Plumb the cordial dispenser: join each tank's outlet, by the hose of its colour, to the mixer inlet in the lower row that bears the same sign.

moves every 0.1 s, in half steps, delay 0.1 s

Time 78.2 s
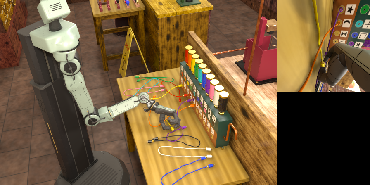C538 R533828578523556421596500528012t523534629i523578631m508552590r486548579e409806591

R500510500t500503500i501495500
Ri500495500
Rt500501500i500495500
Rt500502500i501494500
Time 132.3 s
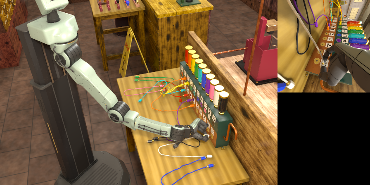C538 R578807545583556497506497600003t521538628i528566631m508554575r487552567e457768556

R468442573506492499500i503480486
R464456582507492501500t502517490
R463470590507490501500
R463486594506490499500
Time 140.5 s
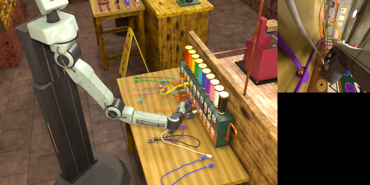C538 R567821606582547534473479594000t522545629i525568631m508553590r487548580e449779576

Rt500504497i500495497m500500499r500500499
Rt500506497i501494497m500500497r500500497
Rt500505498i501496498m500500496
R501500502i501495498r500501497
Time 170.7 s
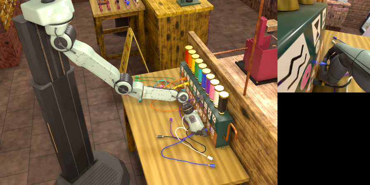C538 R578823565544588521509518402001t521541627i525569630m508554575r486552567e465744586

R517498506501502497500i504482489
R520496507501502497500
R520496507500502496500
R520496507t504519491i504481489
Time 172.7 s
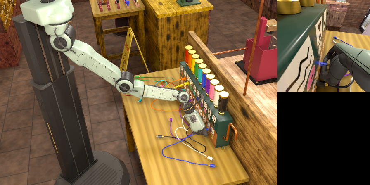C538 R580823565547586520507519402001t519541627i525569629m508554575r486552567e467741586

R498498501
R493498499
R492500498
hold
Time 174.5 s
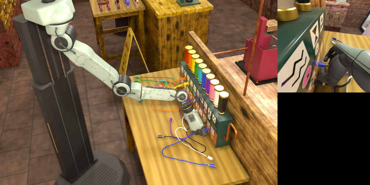C538 R578820565547586520508519402011t522535628i524578630m508552586r487549576e461747586

R457454533498500501500
R449452544
R439450555497498502500
R434450562497498502500
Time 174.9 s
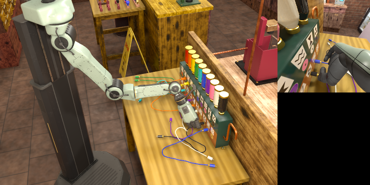C538 R568809572547586519508518402013t522534628i524579630m508552589r487548579e449755589

R432448566497498502500
R432450570497498502500
R434454574497498502500
R439462580497498502500
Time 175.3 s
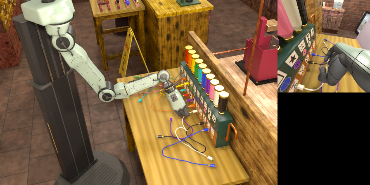C538 R553798586546587517509515401013t522534628i524579630m508552589r487548579e436762594

R443470587497498504500
R444480593497498504500
R449488597497498502500
R453494600497498502500
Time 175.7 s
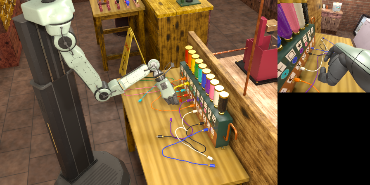C538 R540791605545588515510512401013t522534628i524579630m508552589r487548579e429764600

R457496602497498502500
R457496602497500502500
R457496602497500504500
R457496602497498504500
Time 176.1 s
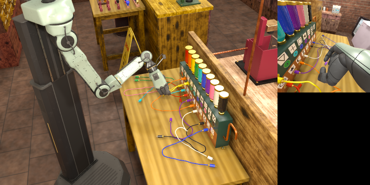C538 R529789626544589512510509401013t522534628i524579630m508552589r487548579e427764607

R457498602497498502500
R459500603497498502500
R461504607497498502500
R467510605497498502500
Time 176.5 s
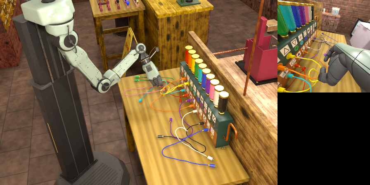C538 R519789649543590510511506401013t522534628i524579630m508552589r487548579e427761617

R475518606497498504500
R483524604497498504500
R490528600497498502500
R495528590498498501500
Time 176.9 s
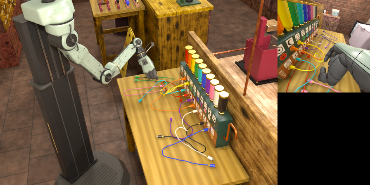C538 R513793672542591507512503401013t522534628i524579630m508552589r487548579e429755631

R500526578499498503500
R505522562499498503500
R510516543
R510510526501498502500
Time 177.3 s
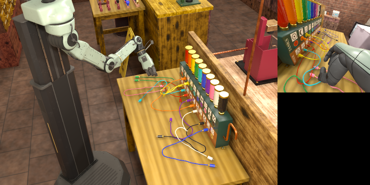C538 R513799689541591505512500401013t522534628i524579630m508552589r487548580e434744645

R505504513
hold
R500500500500500500500
hold
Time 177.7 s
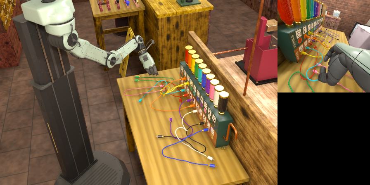C538 R515800693540591505513500401013t522534628i524579630m508552589r487548579e436740649

hold
hold
R500508500e499510498
R499524498e500524500
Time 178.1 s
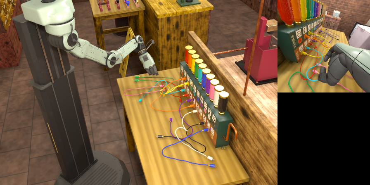C538 R515800693540591505513500401013t522534628i524579630m508552589r487548579e436740649

R499540498e500536500
R500550500e500540500
R501548502e501540502
R501540502e500540500
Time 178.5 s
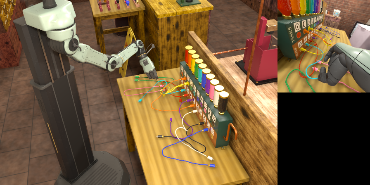C538 R514810693540591505513500401013t522534628i524579630m508552589r487548580e436746649

R500540500e500542500
R499540498e499544498
R500532500e499544498
R500516500e499532498
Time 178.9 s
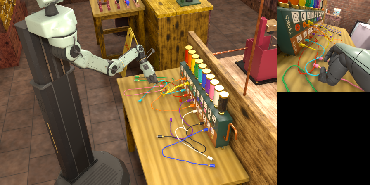C538 R514819693540591505513500401013t522534628i524579630m508552589r487548580e436756649

hold
hold
hold
hold
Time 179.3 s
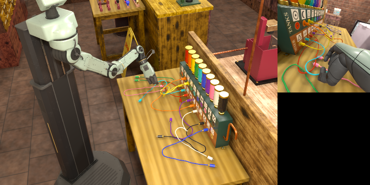C538 R515820693540591505513500401013t522534628i524579630m508552589r487548580e436760649

R502512495500502500500
R503522489499506498500
R503526489499506498500
R503526494
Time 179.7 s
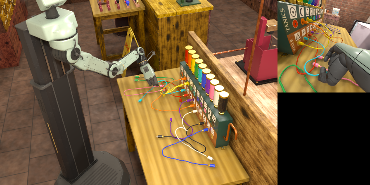C538 R515823691541591504510499401013t522534628i524579630m508552589r487548580e437759649

R505530497
R507532501
R514522501
R522512502
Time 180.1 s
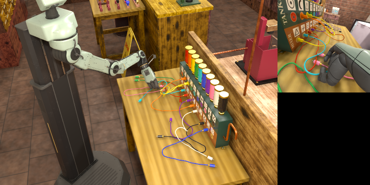C538 R516830691541591503510499400013t522534628i524579630m508552589r487548580e439756651

R524506502
R522502502t501501500i500499500
R514504501t500505500i500496500
R508508498
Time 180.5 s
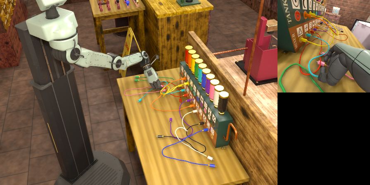C538 R521831691541591503510499400012t522534628i524578630m508552589r487548580e444749655

R503506498i500496500
Ri500496500
R501502497500502500500i500496500
Rt500502500i500495500
